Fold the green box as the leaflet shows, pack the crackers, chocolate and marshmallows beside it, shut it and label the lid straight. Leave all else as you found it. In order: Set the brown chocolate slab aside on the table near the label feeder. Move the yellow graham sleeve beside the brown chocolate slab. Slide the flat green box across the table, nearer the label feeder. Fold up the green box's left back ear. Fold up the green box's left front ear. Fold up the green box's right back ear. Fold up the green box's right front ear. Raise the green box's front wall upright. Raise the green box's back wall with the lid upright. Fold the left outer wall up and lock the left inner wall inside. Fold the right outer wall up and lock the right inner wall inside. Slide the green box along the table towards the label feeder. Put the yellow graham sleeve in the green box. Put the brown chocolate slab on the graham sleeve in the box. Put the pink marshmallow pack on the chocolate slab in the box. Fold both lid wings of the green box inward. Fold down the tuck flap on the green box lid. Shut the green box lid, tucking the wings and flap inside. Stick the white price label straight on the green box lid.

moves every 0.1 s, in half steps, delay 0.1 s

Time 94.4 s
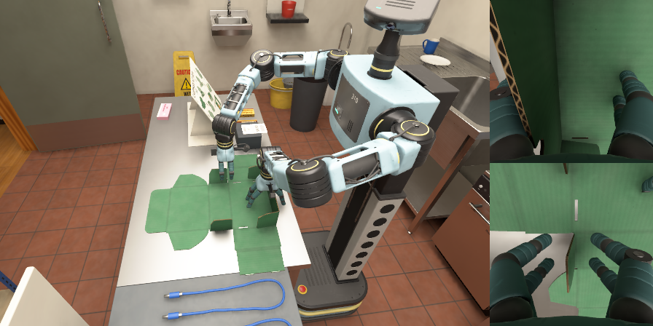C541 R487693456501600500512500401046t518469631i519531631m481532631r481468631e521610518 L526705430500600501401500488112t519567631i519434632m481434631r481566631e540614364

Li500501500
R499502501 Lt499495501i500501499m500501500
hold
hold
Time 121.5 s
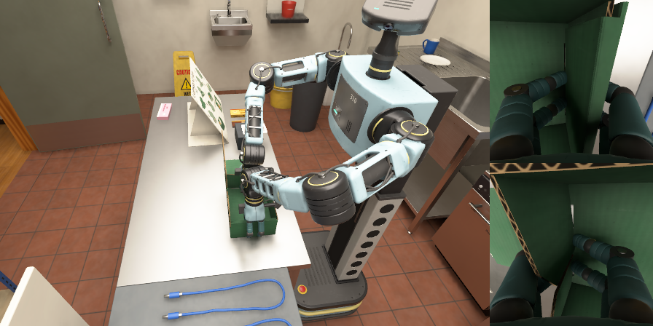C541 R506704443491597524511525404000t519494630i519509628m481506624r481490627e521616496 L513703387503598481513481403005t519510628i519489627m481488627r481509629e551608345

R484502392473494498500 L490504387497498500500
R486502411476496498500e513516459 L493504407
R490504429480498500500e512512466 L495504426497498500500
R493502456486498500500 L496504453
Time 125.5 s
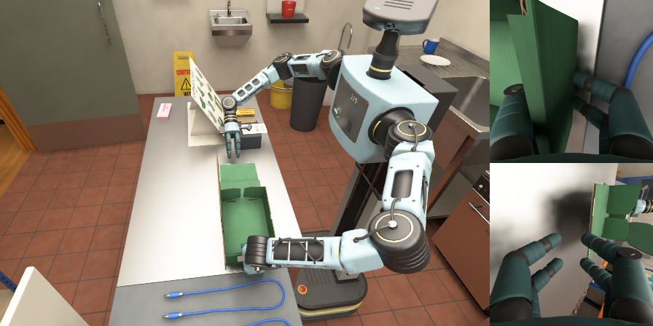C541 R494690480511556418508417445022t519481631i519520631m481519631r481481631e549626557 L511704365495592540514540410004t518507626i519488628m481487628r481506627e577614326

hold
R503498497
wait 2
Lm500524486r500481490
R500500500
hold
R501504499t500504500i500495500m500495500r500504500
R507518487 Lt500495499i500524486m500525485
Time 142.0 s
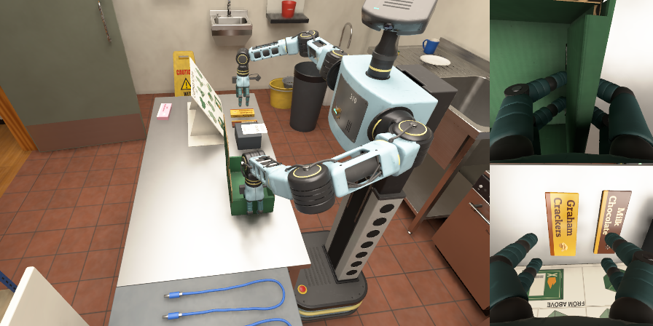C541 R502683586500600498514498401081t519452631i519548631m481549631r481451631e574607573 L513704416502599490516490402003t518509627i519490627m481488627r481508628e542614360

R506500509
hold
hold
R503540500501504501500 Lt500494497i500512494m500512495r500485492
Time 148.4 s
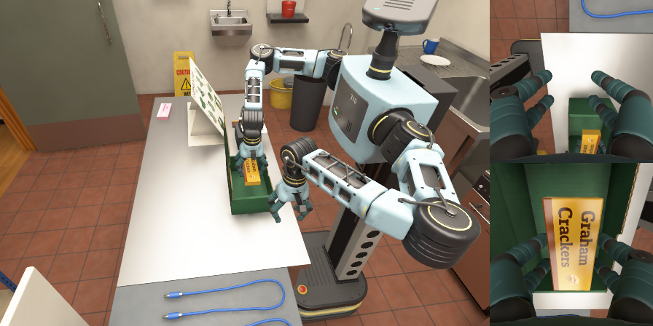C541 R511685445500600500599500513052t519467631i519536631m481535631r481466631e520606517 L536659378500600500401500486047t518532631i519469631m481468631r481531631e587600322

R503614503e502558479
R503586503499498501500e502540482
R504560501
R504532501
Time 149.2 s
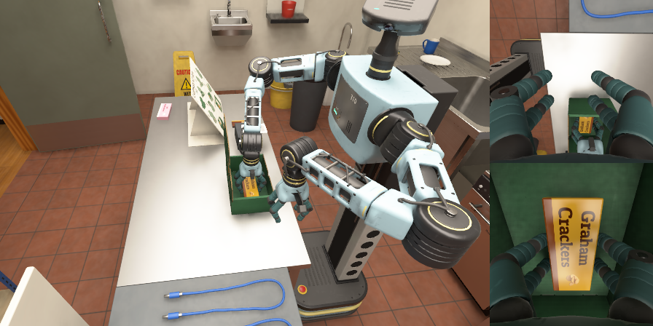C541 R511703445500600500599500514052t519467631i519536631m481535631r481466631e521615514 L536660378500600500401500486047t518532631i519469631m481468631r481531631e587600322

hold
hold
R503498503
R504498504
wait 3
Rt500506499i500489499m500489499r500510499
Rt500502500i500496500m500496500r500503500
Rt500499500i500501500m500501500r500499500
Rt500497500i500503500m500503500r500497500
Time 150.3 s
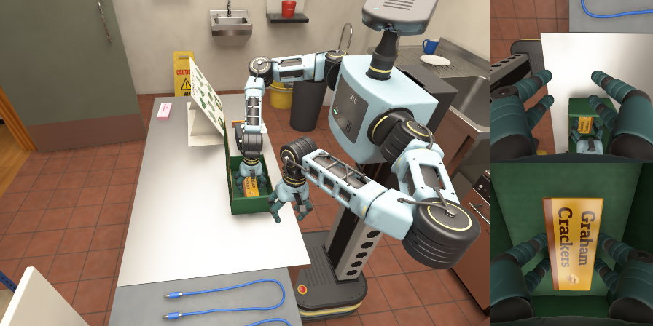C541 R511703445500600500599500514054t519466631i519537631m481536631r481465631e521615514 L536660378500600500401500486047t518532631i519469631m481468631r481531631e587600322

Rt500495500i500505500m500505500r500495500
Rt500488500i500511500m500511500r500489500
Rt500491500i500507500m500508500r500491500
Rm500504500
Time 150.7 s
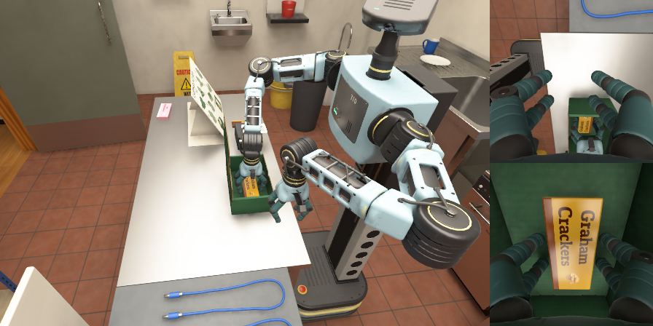C541 R511703445500600500599500514073t519456631i519545631m481545631r481457631e521615514 L536659378500600500401500486047t518532631i519469631m481468631r481531631e587600322

R501494501r500498500
R501462501
R501422501
R500382503
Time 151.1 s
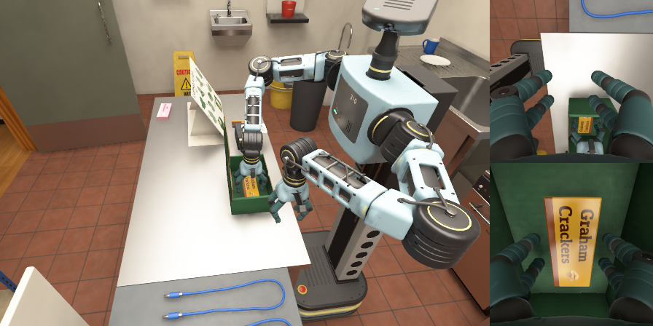C541 R511698445500600500599500514074t519455631i519545631m481545631r481455631e520613515 L536660378500600500401500486047t518532631i519469631m481468631r481531631e587600322

R503364511
R501374555e515432567
R502402608501504499500
R501436653501522499500
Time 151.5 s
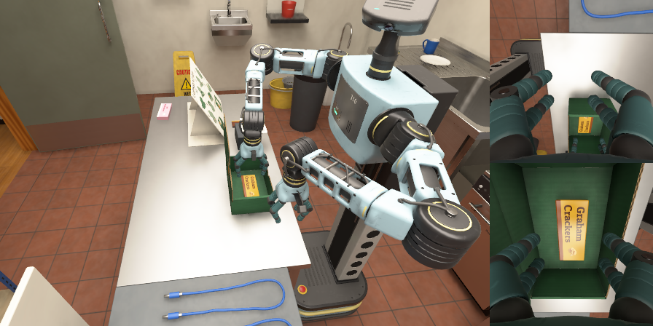C541 R511678452499600500599501513074t519455631i519546631m481545631r481455631e522602525 L536660378500600500401500486047t518532631i519469631m481468631r481531631e587600322

R502464680501544499500
R501480690501564499500
R501490690501578499500e614500643
R499494688501586499500e630504630 L503500500e497498500
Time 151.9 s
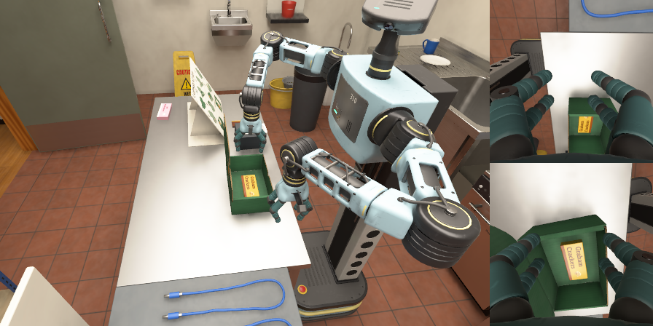C541 R510674481499600500599501484074t519455631i519546631m481545631r481455631e536600551 L536659379500600500401500486047t518532631i519469631m481468631r481531631e587600322

R499496688501590499500 Le500494500
R498498689501590499500
R496502691501590499500
R493504691501590499500
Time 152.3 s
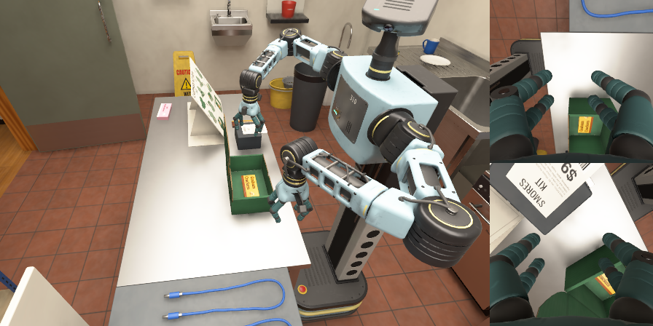C541 R509673510499600499579500439074t519455631i519546631m481545631r481455631e559604568 L536660379500600500401500486047t518532631i519469631m481468631r481531631e587599322

R492508692501590499500
R492512689503588500500
R492520687503584500500
R494542680503574500500
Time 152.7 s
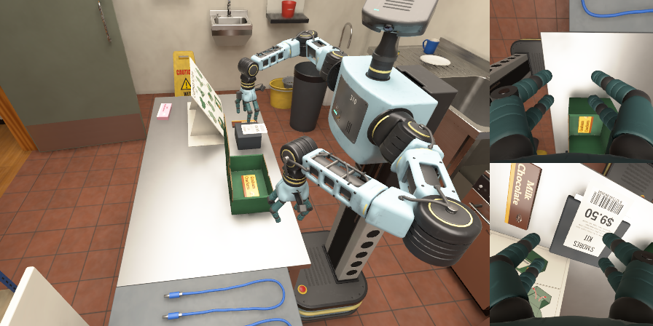C541 R507675540500600499542499409074t519455631i519546631m481545631r481455631e576607573 L536660379500600500401500486047t518532631i519469631m481468631r481531631e587599322

R495558667503564500500
R499552622503544500500
R501532569
hold
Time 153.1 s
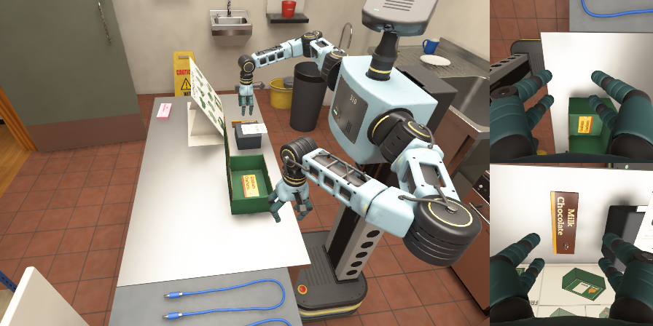C541 R506683562500600499515499401074t519455631i519546631m481545631r481455631e579607573 L536660379500600500401500486047t518532631i519469631m481468631r481531631e587599322

hold
hold
hold
hold
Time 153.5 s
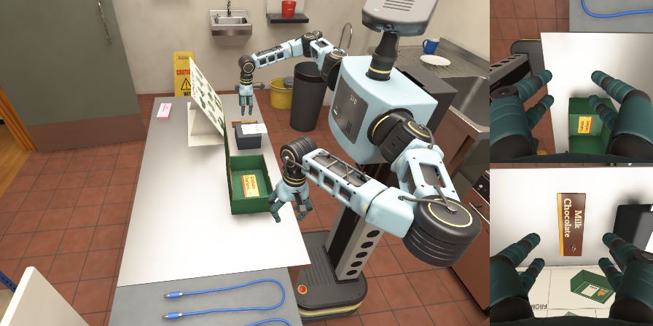C541 R506683563500600500514500401074t519455631i519546631m481545631r481455631e579607573 L536660379500600500401500486047t518532631i519469631m481468631r481531631e587599322

hold
R501500499
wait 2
R501542499500502500500t500497500i500503500m500503500r500497500
R503586500500504500500
R503618500m500503500
R504618501
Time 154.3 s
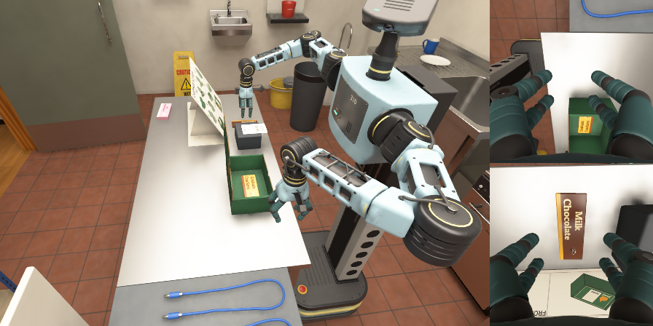C541 R506691563500600500512500401079t519452631i519548631m481547631r481453631e575608573 L536660379500600500401500486047t518532631i519469631m481468631r481531631e587599322

R503584500e459504492
R503546500e475500494
hold
hold
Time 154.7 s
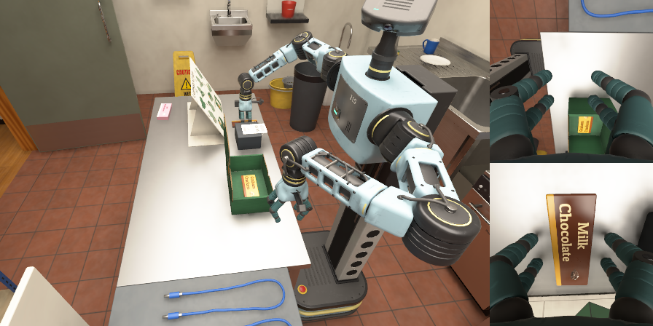C541 R506705563500600500512500401080t519452631i519548631m481548631r481452631e570608571 L536660379500600500401500486047t518532631i519469631m481468631r481531631e587598322

hold
R503498500
hold
Rt500505500i500495500m500495500r500504500
hold
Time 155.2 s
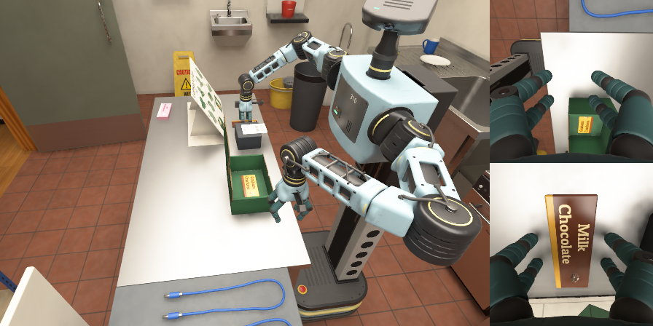C541 R506705563500600500512500401078t519453631i519547631m481547631r481453631e570608571 L536660379500600500401500486047t518532631i519469631m481468631r481531631e587598322

Rt500505500i500495500r500504500
Rt500505500i500495500m500495500r500504500
Rt500505500i500495500m500495500r500504500
Rt500505500i500495500m500495500r500504500
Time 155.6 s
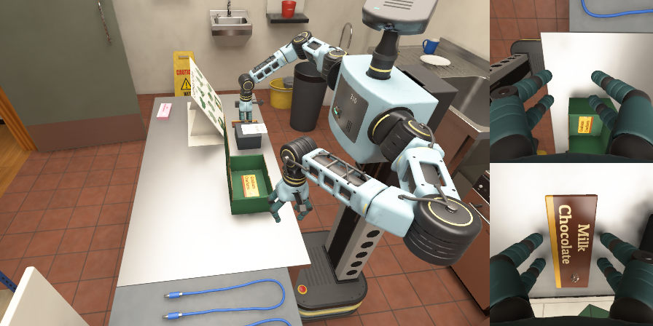C541 R506705563500600500512500401065t519460631i519541631m481541631r481458631e570608572 L536660379500600500401500486047t518532631i519469631m481468631r481531631e587598322

Rt500505500i500495500m500495500r500504500
Rt500505500i500495500m500495500r500504500
Rt500505500i500495500m500495500r500504500
Rt500505500i500495500m500495500r500505500
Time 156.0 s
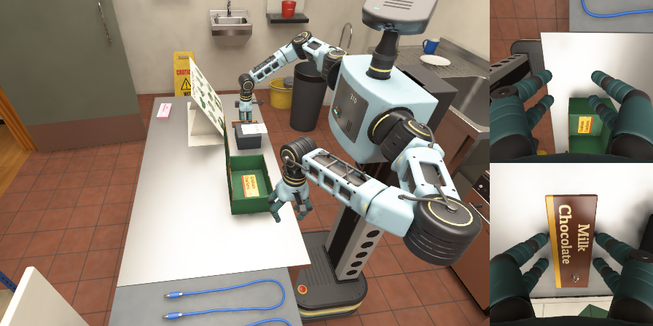C541 R506705563500600500512500401053t519466631i519536631m481536631r481462631e570608572 L536660379500600500401500486047t518532631i519469631m481468631r481531631e587598322

Rt500505500i500495500m500495500r500505500
Rt500505500i500495500m500495500r500505500
Rt500499500i500500499m500499500r500505500
Rr500505500
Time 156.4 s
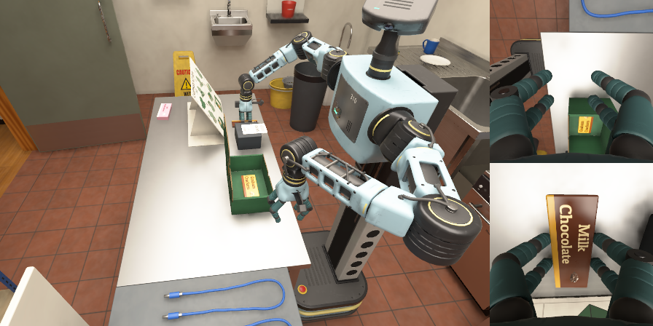C541 R506705563500600500512500401049t519468631i519534631m481533631r481467631e570608572 L536660379500600500401500486047t518532631i519469631m481468631r481531631e587598322

Rt500501500i500498500m500498500r500502500
Rt500506500i500492500m500492499r500507499
Rt500509498i500487498m500487497r500512497
Rt500510498i500485498m500485497r500515497
Ri500486497r500514497
hold
Ri500486497
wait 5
R501436496500498500500
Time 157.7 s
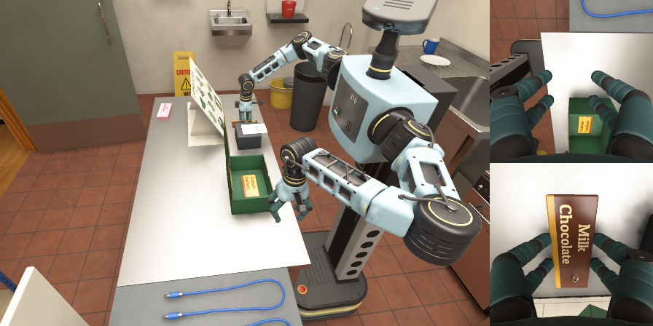C541 R506705563500600500512500401047t519469631i519532631m481532631r481469631e570608571 L536660379500600500401500486047t518532631i519469631m481468631r481531631e587598322

R502376490500494500500
R503340466500484500500
R505346436500472500500
R507380384501456499500
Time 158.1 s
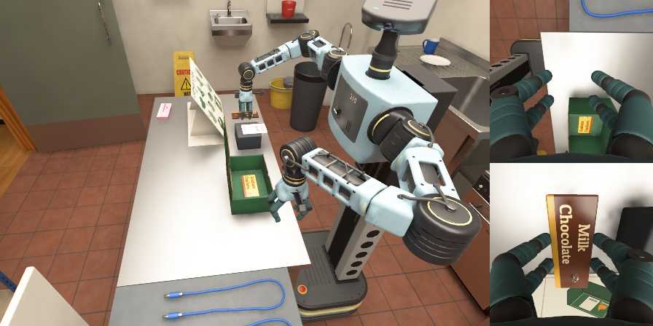C541 R506684559499600500519500402047t519469631i519532631m481532631r481469631e578606573 L536659379500600500401500486047t518532631i519469631m481468631r481531631e587598322

R506416340501440499500
R505452313501426499500
R505476305500416500500
R507492303499410499500e389484466 Le501500501
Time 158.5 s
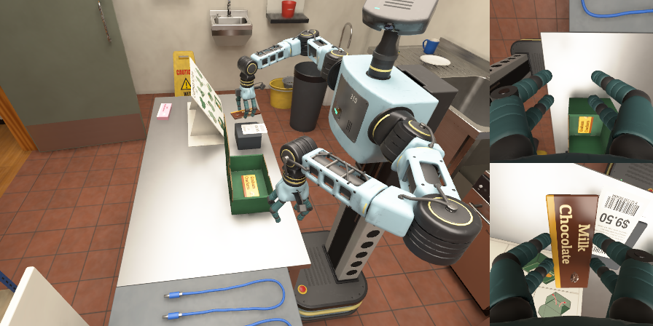C541 R506674532500600501553501415047t519469631i519532631m481532631r481469631e571605572 L536660379500600500401500486047t518532631i519469631m481468631r481531631e587598322

R509498304499406499500e373480450
R508500305499404499500e362476433
R508502305497406500500e360478413
R512504304497408500500
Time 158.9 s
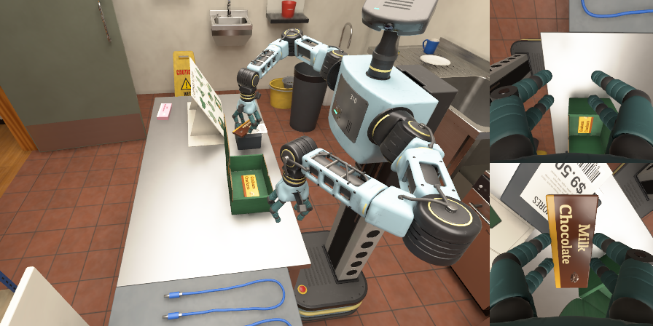C541 R507674501500600501588501452047t519469631i519532631m481532631r481469631e549602562 L536660379500600500401500486047t518532631i519469631m481468631r481531631e587598322

R517504302497412500500
R521506304497412500500
R521510304497418500500e393502345
R519518305497440500500e409508332 Le501504499
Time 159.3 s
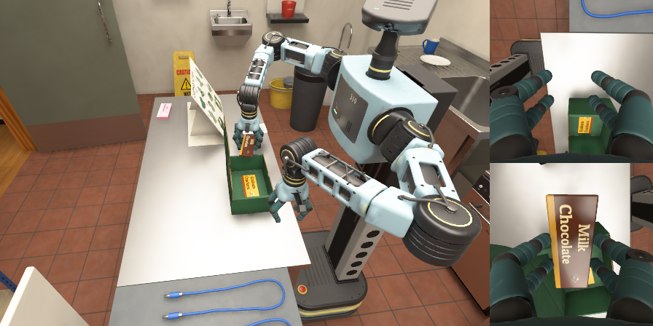C541 R509675470500600501600500499047t519469631i519532631m481532631r481469631e529601541 L536660379500600500401500486047t518532631i519469631m481468631r481531631e587598322

R515524315
R510520364
R508512422
hold
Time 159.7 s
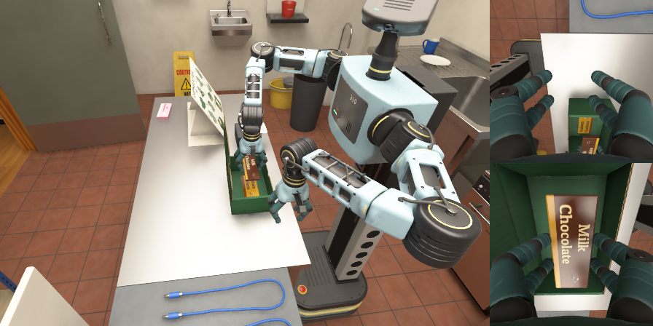C541 R511679446500600501599500513047t519469631i519532631m481532631r481469631e521603519 L536660378500600500401500486047t518532631i519469631m481468631r481531631e587599322

hold
hold
hold
R500538500
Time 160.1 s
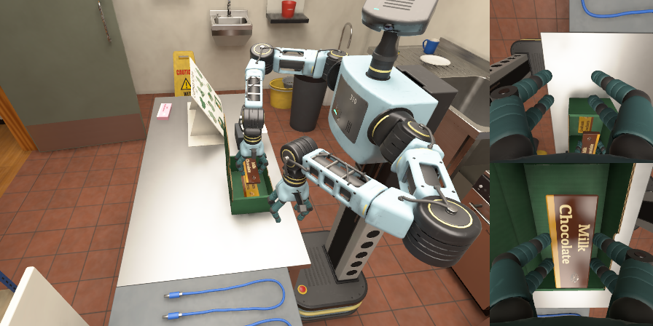C541 R511679445500600500599500513047t519469631i519532631m481532631r481469631e520604519 L536660379500600500401500486047t518532631i519469631m481468631r481531631e587599322

R501576501
R501598504
R501592504
R503572503e500532483
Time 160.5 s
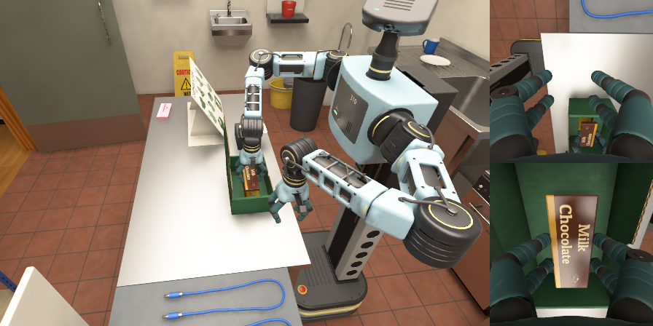C541 R511692445500600500599500513047t519469631i519532631m481532631r481469631e520611517 L536660378500600500401500486047t518532631i519469631m481468631r481531631e587599322

R503552503
R503530503
hold
hold
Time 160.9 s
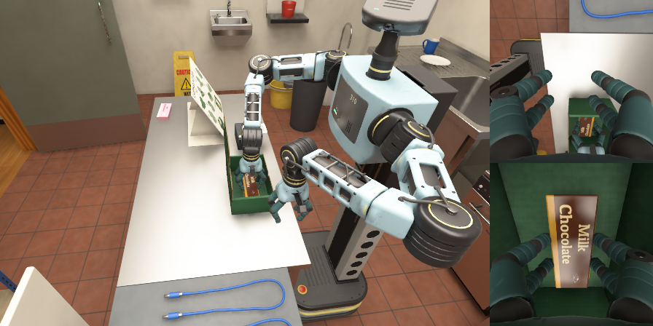C541 R511699445500600500599500513047t519469631i519532631m481532631r481469631e520613515 L536660378500600500401500486047t518532631i519469631m481468631r481531631e587599322

hold
R501498501
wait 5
R501498504t500504499i500493499m500493499r500507499
Rt500499500i500499500m500499500r500499500
Rt500498500i500502500m500502500r500498500
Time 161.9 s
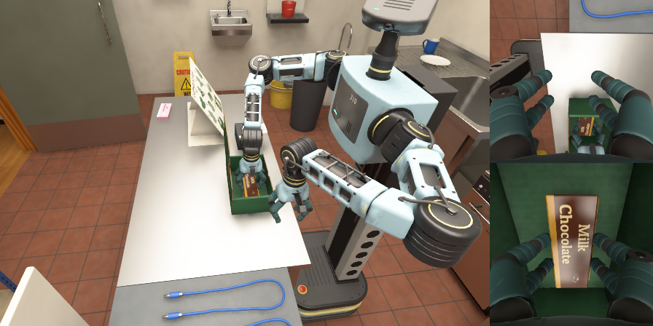C541 R511699446500600500599500513048t519468631i519533631m481533631r481468631e520613515 L536660378500600500401500486047t518532631i519469631m481468631r481531631e587599322

R501498501t500496500i500504500m500504500r500496500
Rt500490500i500511500m500511500r500490500
Rt500486500i500514500m500513500r500487500
Rt500490500i500509500m500510500
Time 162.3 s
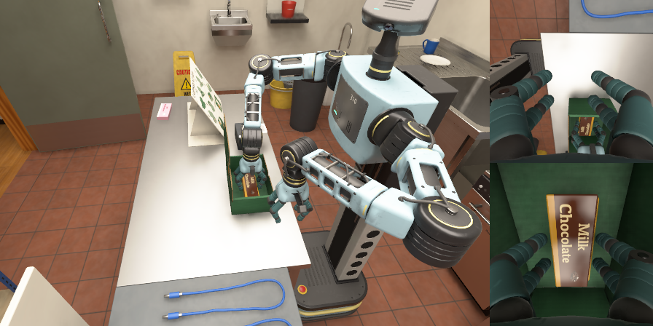C541 R511698445500600500599500513067t519458631i519542631m481542631r481459631e520613515 L536660378500600500401500486047t518532631i519469631m481468631r481531631e587599322

hold
Rm500502500
Rr500499500
R503484503
R503456503
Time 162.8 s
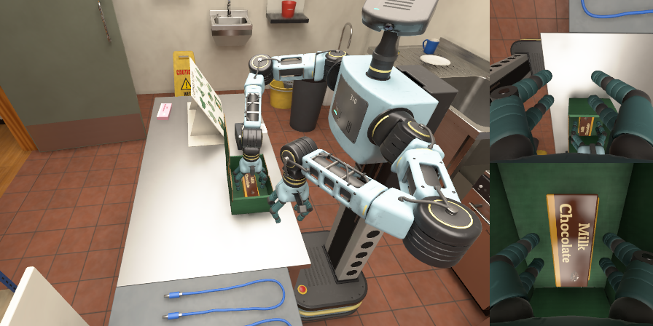C541 R511698445500600500599500513076t519454631i519546631m481546631r481454631e520613515 L536660378500600500401500486047t518532631i519469631m481468631r481531631e587599322

R503422503
R501394501
R502386534
R503396592e527440597
